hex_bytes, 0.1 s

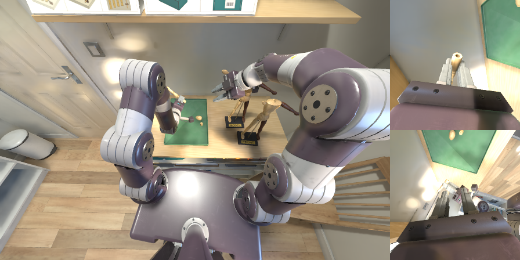R 94 413 429, -58 77 27, 15 43 -89, 31. L -80 537 523, 16 24 96, -46 88 -15, 18. Base. Camera 802, 0 86 52, 100 0 0

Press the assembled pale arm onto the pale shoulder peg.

800800800800800800AA4800800800800800800FF07D76727CE
